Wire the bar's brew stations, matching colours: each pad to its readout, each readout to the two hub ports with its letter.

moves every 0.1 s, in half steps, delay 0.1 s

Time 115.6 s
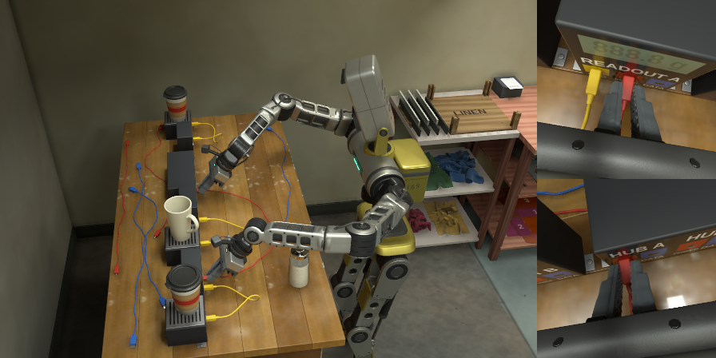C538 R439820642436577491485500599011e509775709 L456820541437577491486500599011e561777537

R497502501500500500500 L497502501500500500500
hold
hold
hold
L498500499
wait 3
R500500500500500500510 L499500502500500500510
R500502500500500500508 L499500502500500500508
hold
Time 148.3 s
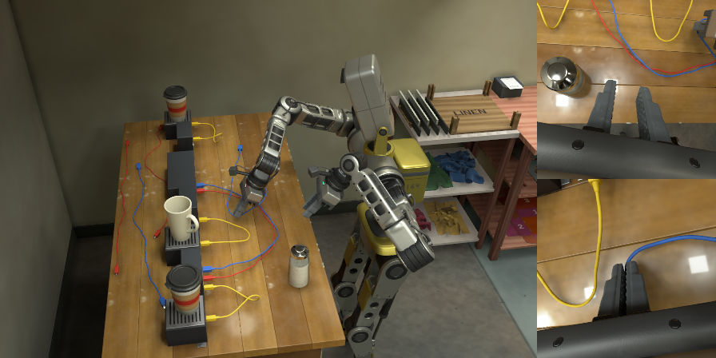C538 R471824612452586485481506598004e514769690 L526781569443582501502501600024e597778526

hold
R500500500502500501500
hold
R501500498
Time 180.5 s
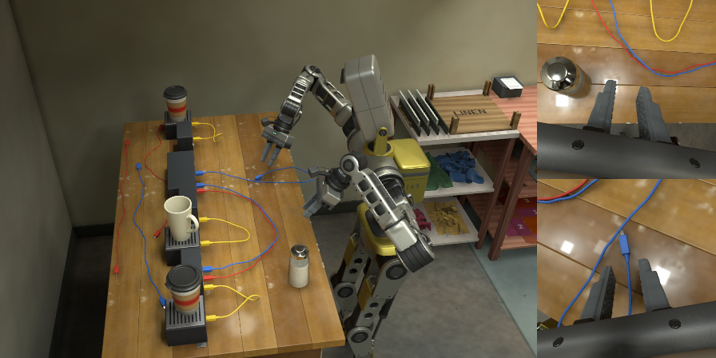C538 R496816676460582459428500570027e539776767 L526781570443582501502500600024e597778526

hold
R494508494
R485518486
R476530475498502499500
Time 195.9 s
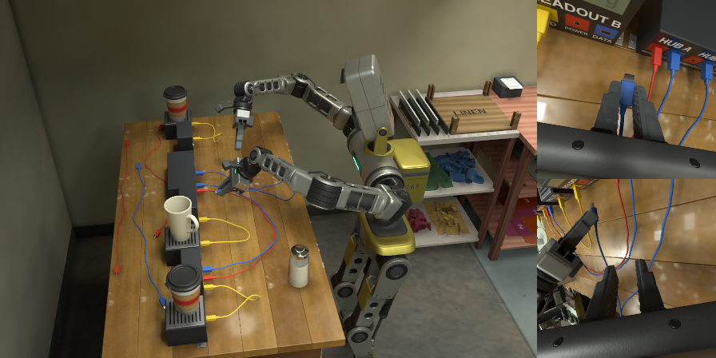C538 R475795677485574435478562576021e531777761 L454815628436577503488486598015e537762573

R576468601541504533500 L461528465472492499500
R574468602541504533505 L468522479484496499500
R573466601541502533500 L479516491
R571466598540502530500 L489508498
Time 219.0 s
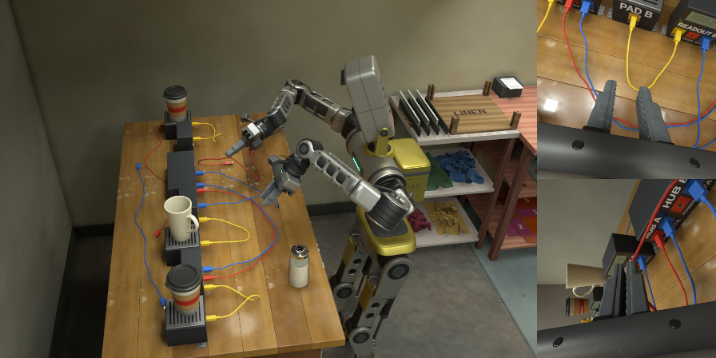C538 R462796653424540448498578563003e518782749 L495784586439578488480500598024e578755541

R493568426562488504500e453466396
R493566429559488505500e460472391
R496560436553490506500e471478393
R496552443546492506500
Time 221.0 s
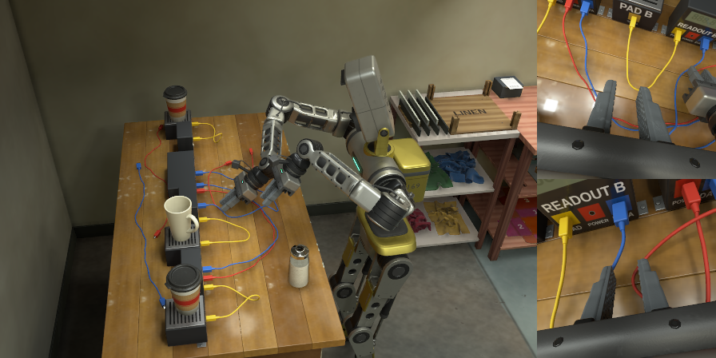C538 R459823624426565482481505598026e507776704 L495784585439578488480500598024e578755541

R502476501
R508456505500510500500
R518440516501522498500
R532434532500538496500e520452480
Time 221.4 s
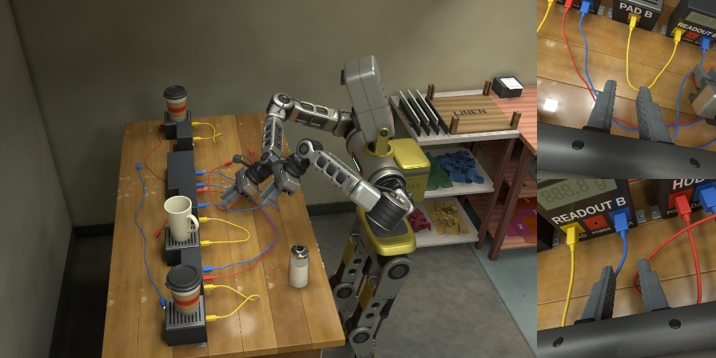C538 R461814626425565488489505599026e509771704 L495784586439578488480500598024e578755541

R544438547500552496503
R546442565500562496500
R545450579502568494503
R535460589500568493500e528452494
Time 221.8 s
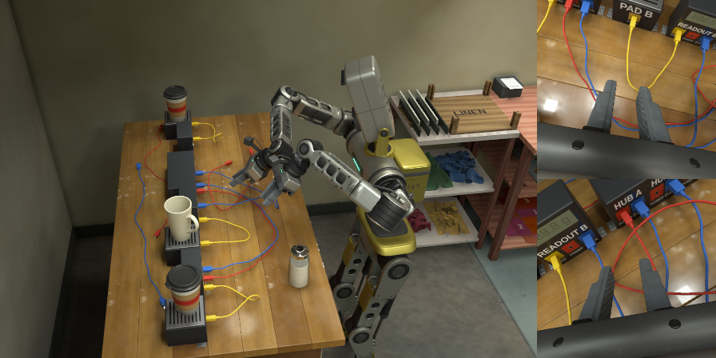C538 R470801639430568521533505594032e514762700 L495784585439578488480500598024e578755541

R525472594500566493503e537440502
R514484597500566493500e534448505
R502498596497566493503e527462506
R487514591496566495500e516478501
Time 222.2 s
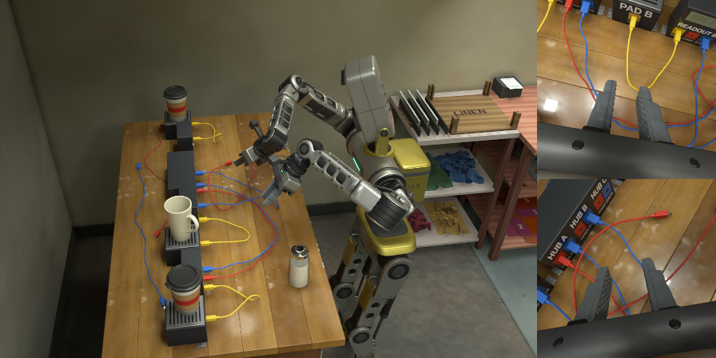C538 R474798660452572551574503567038e521750701 L495784585439578488480500598024e578755541

R475528584496564495500e497504498
R465540570496564495500
R459550557496564495500
R457554541495562497500
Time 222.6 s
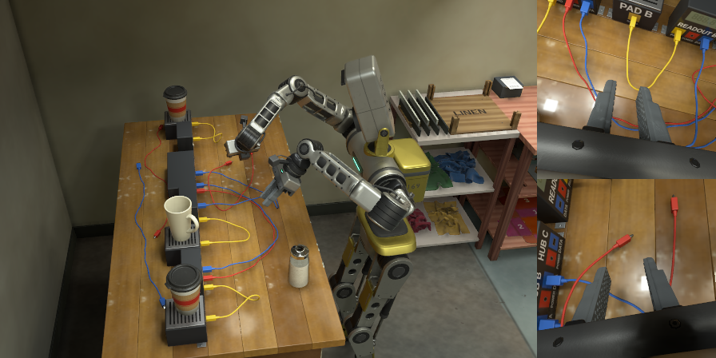C538 R465807677488575565599501517038e517756699 L495784586439578488480500598024e578755541

R458554528496556500500
R466542516496542500500
R477528507498526499500
R489512502500512500500
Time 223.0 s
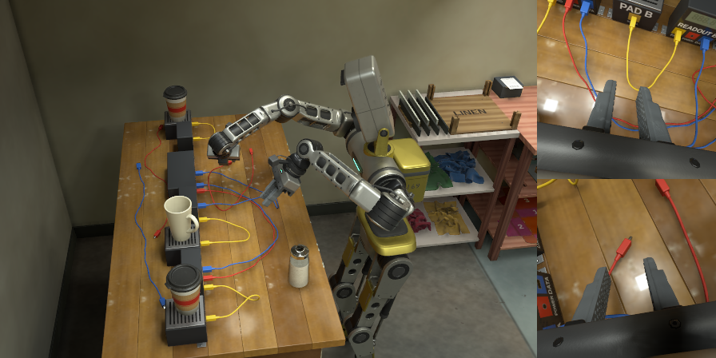C538 R459816680508577564599500489038e511770691 L495784586439578488480500598024e578755541

hold
hold
R500500500
R499502502
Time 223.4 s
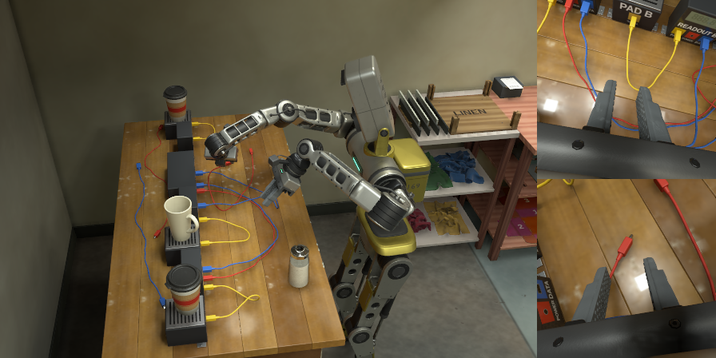C538 R459816681507577564599500488038e511771691 L495784586439578488480500598024e578755541

R501508510
R501514520
R503526535500498500500
R504536545500496500500
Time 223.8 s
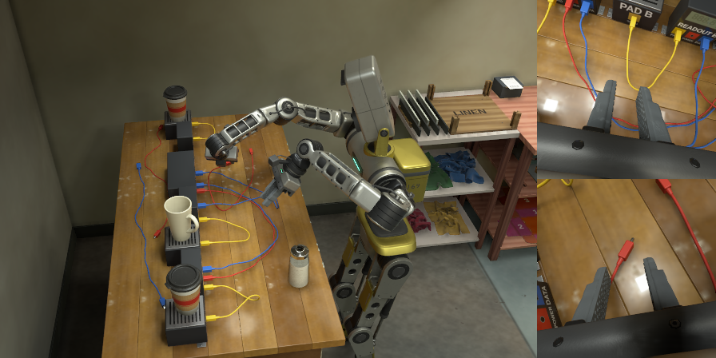C538 R459819685507577564599500489038e510770696 L495784585439578488480500598024e578755541

R503538540
R502532527500498500500
R503522514
R501512506
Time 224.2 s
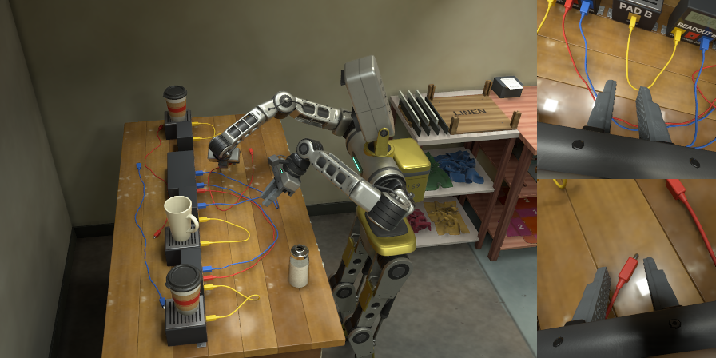C538 R460826692505577564600500491038e509770704 L495785585439578488480500598024e578755541

hold
hold
R500500500500500500462
hold
hold
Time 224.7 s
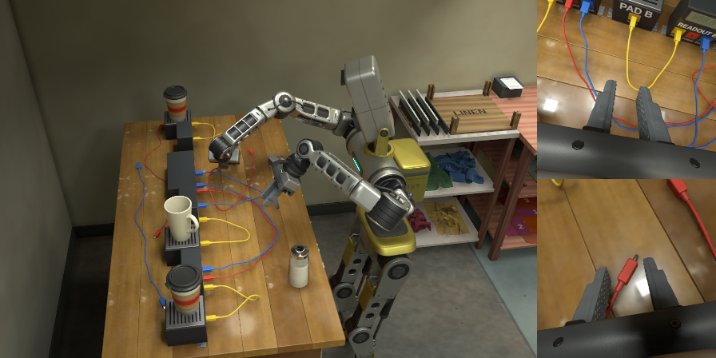C538 R460826692505577564600500491011e509770704 L495784585439578488480500598024e578755541

hold
hold
hold
R500492500 L512498493500502500500
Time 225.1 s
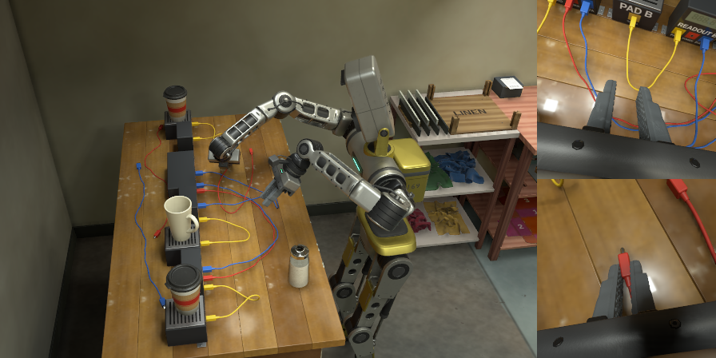C538 R460826692506577564600500491010e509770704 L495784585439578488480500598024e578755541

R502482497500498500500 L526498486501504498500
R513470480500488500500 L549494472501508498500
R525464461500476500500 L571492460499510497500
R539468439500462500500 L587490449500512496500
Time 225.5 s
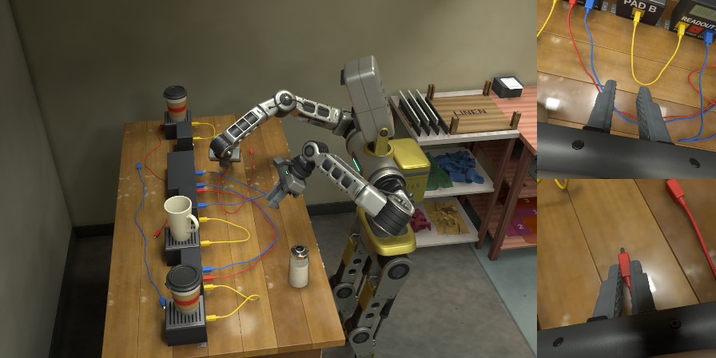C538 R461822689501577564600500497010e511766704 L503784581439579491484500599024e587761535

R550480423500452500500 L594490446502516494500
R554488411500446500500 L590490448500516493500
R557494408498446499500 L580492454499512494500
R557500408498446499500 L557496467499508497500
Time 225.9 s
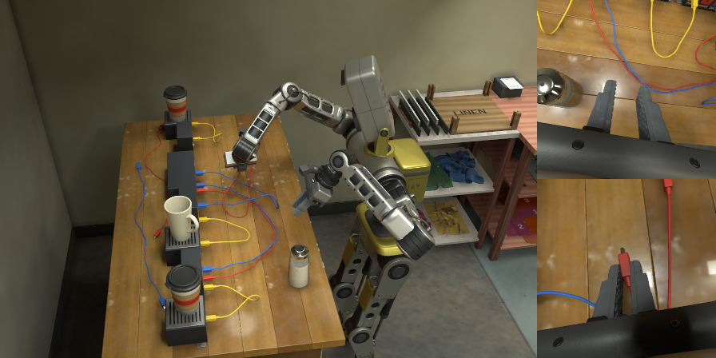C538 R472818671477576560594501534010e516758701 L523781570442581497495500600024e601775527

R555504407500446500500e519478462 L534496481499504497500
R552514412500448500500 L515498491499502497500
R547522423498456499500
R532528447498470499500
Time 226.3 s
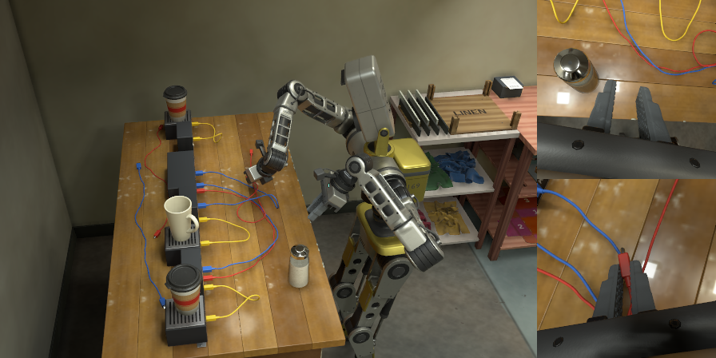C538 R486820650454576545571501571010e519755693 L529781566442582499498500600024e604778527

R518532471501482498500 L499500502
R508524488
R502514497500498500500
hold
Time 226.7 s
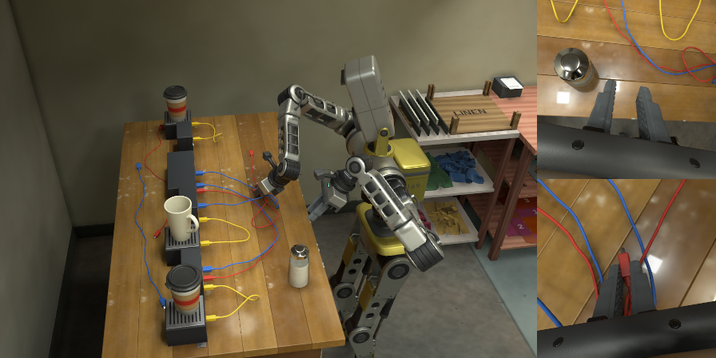C538 R488825646451576541564500576010e519757690 L529781566443582499498500600024e603778527

R499502502
hold
hold
R500500500500500500514
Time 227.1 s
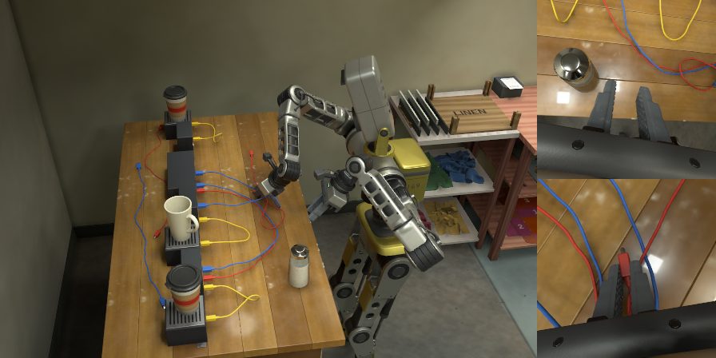C538 R488826646451577541564500577010e519757690 L529781566443582499498500600024e603778527

hold
hold
hold
R499502502
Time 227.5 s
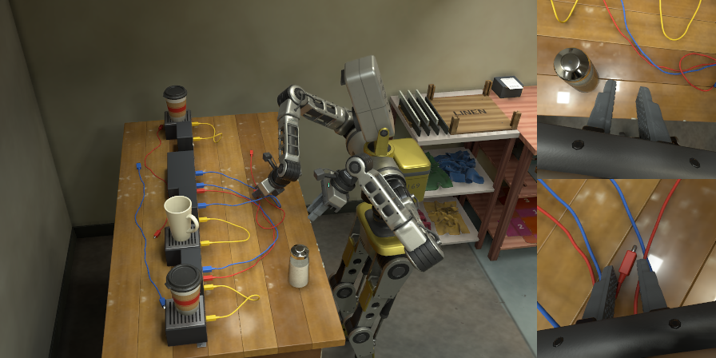C538 R488826646451577541564500577024e519757690 L529781566443582499498500600024e603778527

R496504502
R494506506
R490506508
R490508508
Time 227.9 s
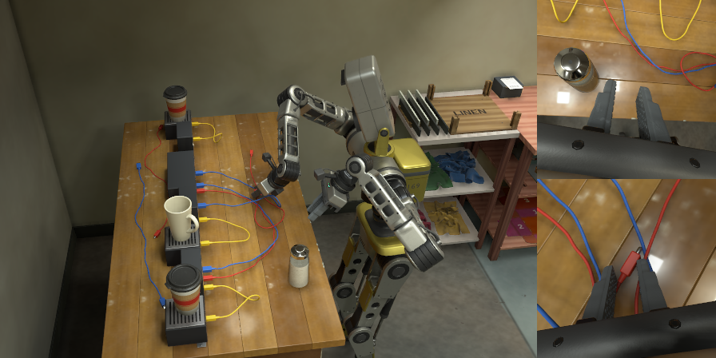C538 R487826647450576541564500577024e518757691 L529781566443582499498500600024e603778527

hold
hold
R495508504500500500490
R495508504500500500490
R495508504498500499491
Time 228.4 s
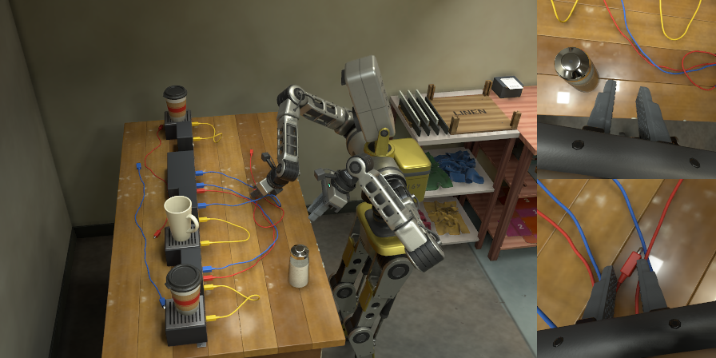C538 R487826647450576542564500576014e518757691 L530781566442582499498500600024e603778527

R496508502498500499493
R497508501500500500491
hold
hold
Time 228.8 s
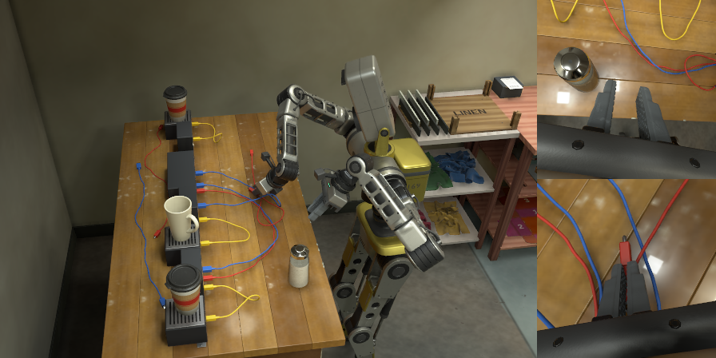C538 R487826648450576542565500576004e518757691 L529781566443582499498500600024e603778527

hold
hold
hold
R498500499498498499500
R497490498498496499500
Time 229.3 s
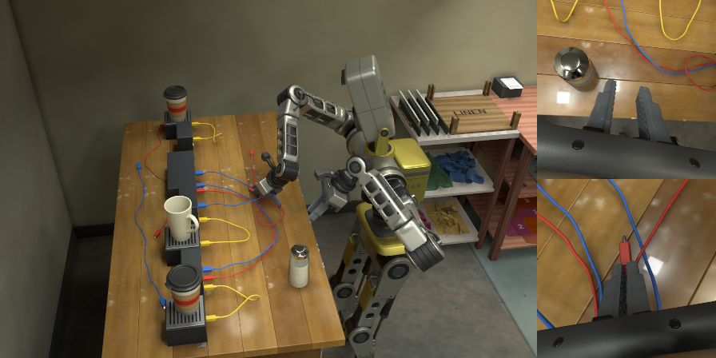C538 R487826647450576542564500576000e518757691 L529781566443582499498500600024e603778527

R489478495498490499500
R480470490498480499500
R468472479500466500500
R456480472500452500500
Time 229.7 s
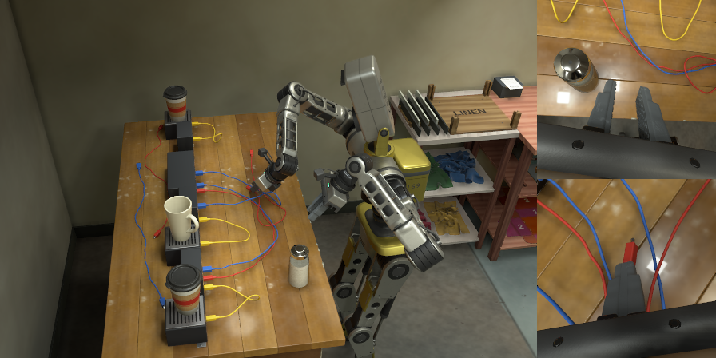C538 R482821645445577533552501585000e519755695 L529781566443582499498500600024e603778527

R449490468500444500500
R446496465498440499500
R449502465498440499500
R452508467500444500500e487516532
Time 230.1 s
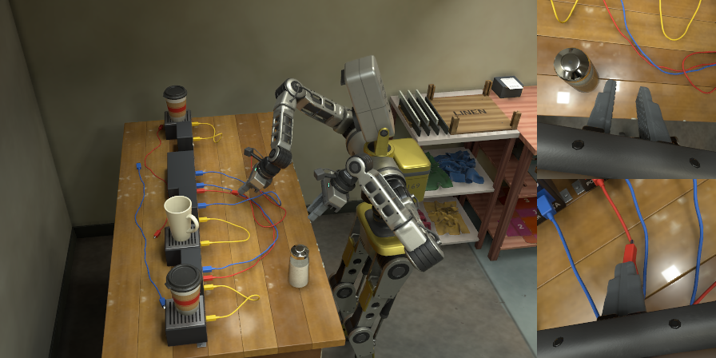C538 R471819637437577506510501599000e516757703 L529781566443582499498500600024e603778527

R462518473500456500500 Le494506498
R474526481499468502500
R486530489499480502500
R493528496
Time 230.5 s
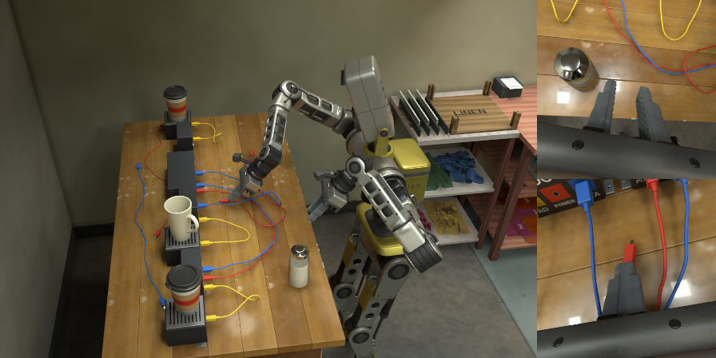C538 R465824633437577489484501599000e513762707 L529781566443582499498500600024e603779526

R498520499500498500500
R500512500
R500512500
hold
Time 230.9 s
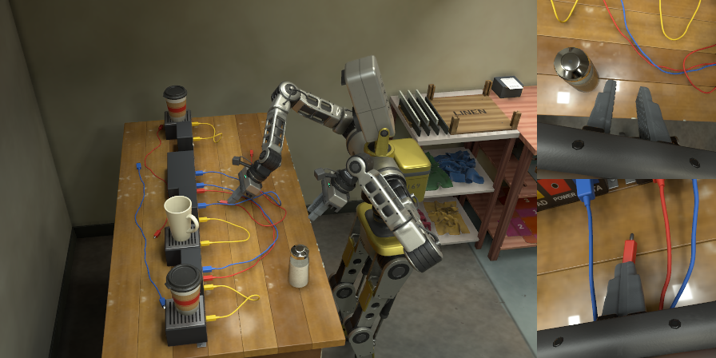C538 R465826633436576488483501599000e513763707 L529781566443582499498500600024e603779526

hold
hold
hold
hold
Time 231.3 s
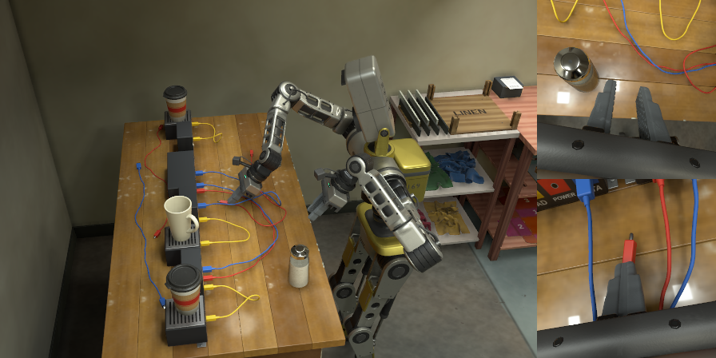C538 R465826633436576489483501599000e513763707 L529781566443582499498500600024e603779526

hold
hold
hold
hold
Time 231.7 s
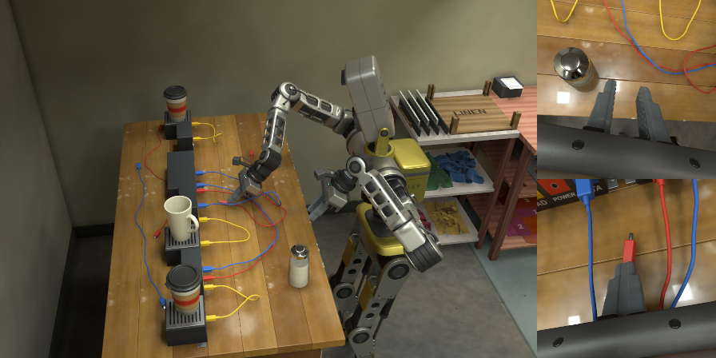C538 R465826633436576489483501599000e513763707 L529781566443582499498500600024e603779526

hold
hold
hold
hold
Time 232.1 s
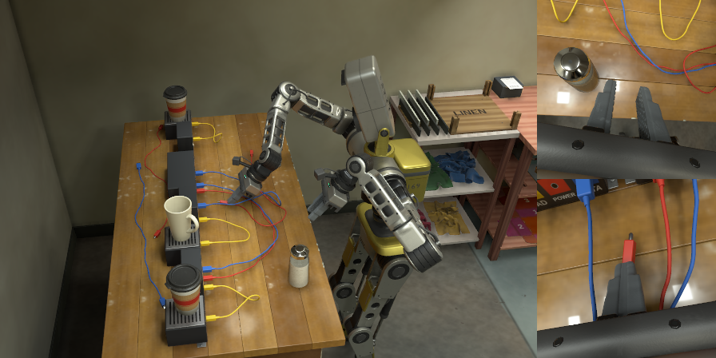C538 R465826633436576489483501599000e513763707 L529781566443582499498500600024e603779526

hold
hold
hold
hold
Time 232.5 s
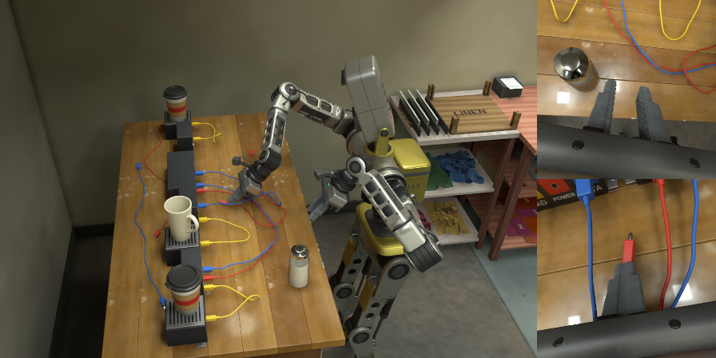C538 R465826633436576489483501599000e513763707 L529781566443582499498500600024e603779526

hold
hold
hold
hold
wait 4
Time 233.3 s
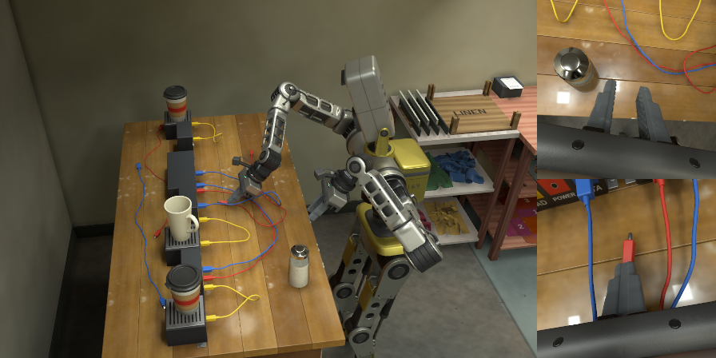C538 R465826633436576489483501599000e513763707 L529781566443582499498500600024e603779526

hold
R500510500
hold
hold
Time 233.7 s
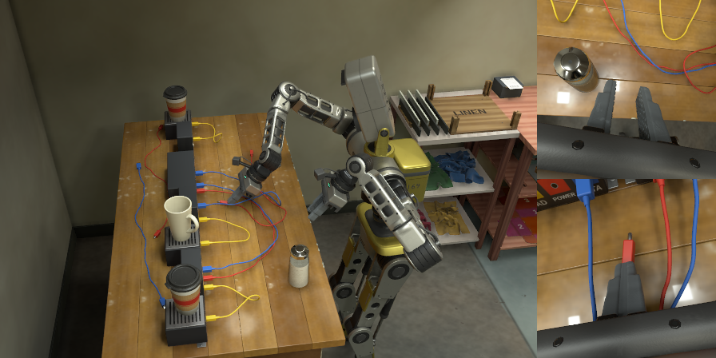C538 R465826633436576488483501599000e513763707 L529781566443582499498500600024e603779526

hold
hold
hold
hold
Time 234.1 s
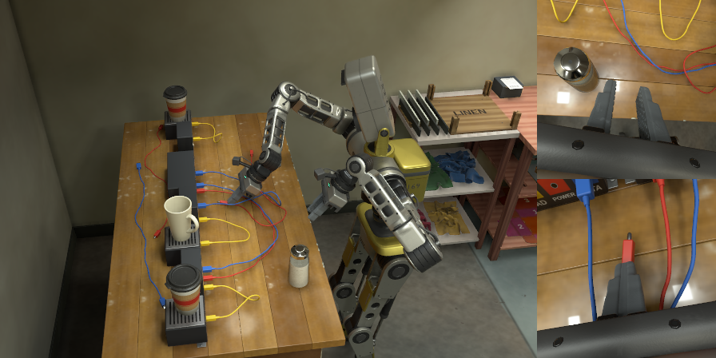C538 R465826633436576489483501599000e513763707 L529781566443582499498500600024e603779526

hold
R498500499500500500500
hold
hold
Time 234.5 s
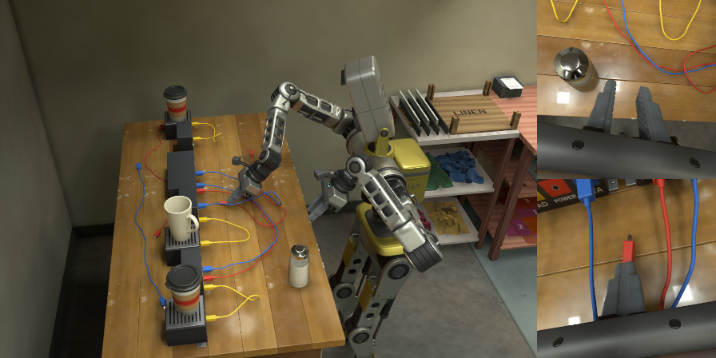C538 R464826633436576488483501599000e513763707 L529781566443582499498500600024e603779526

hold
R500500500500500500500
hold
hold
hold
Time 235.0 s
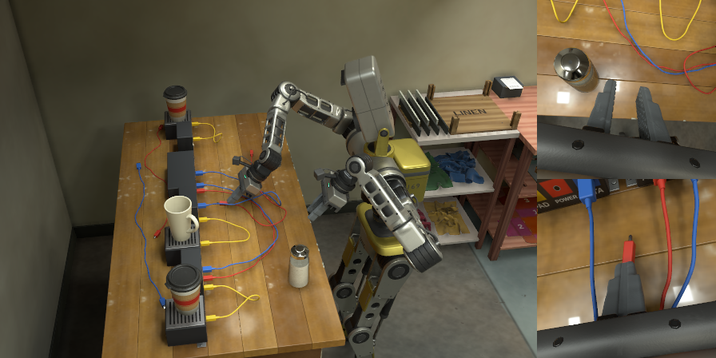C538 R464825633436576488483501599000e513762707 L529781566443582499498500600024e603779526

hold
R500502500500500500524
hold
hold
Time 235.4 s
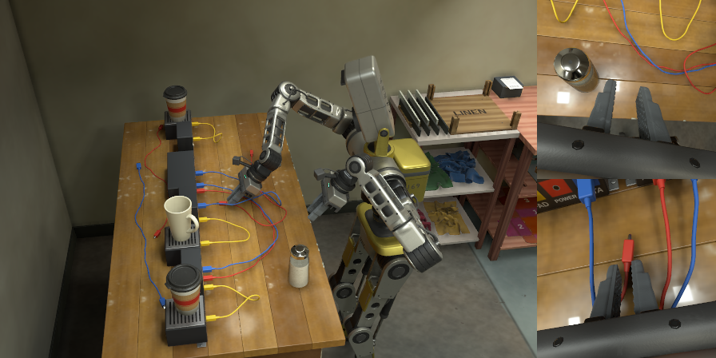C538 R464826633436576488483501599024e513763707 L529781566443582499498500600024e603779526

hold
R500500500501500498500
R504500500500502496500
R509488501500506496500
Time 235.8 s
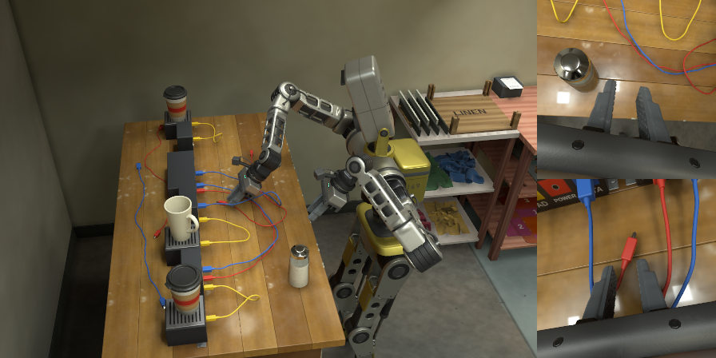C538 R465826633437577489484501599024e513763707 L529781566443582499498500600024e603779526

R514470500501512498500
R518458497502518501500
R521462497502524501500
R518474497501522498500
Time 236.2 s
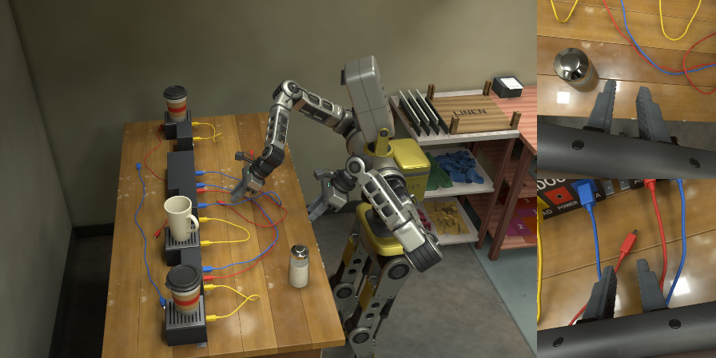C538 R469818632436577499499500600024e515758703 L529781566443582499498500600024e603779526

R513488499501516498500
R507498500500510500500
hold
hold
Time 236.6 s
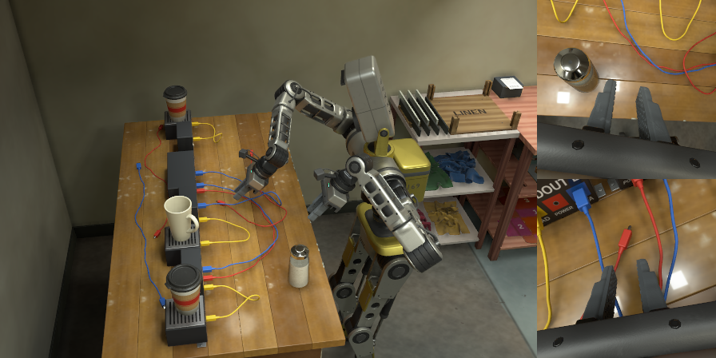C538 R470817632437577503505500600024e516757700 L529781566443582499498500600024e603779526

R500500500
hold
R498500499500504500500
R498500496500510500500
R493498493500524500500
R489496488502538501500
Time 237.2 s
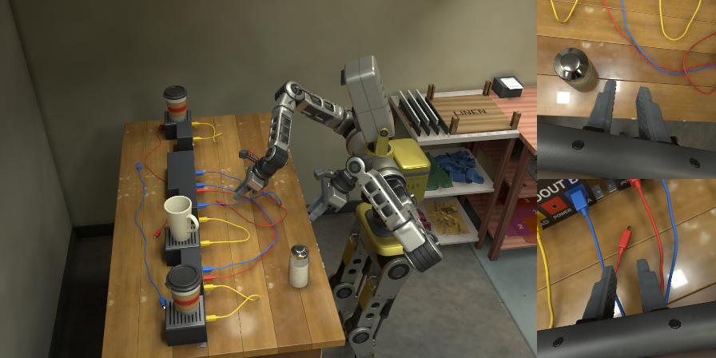C538 R470817632437577509514500599024e517758696 L529781566443582499498500600024e603779526

R486496484502548501500
R487498482502550501500
R490498486499542502500
R494498491499528502500
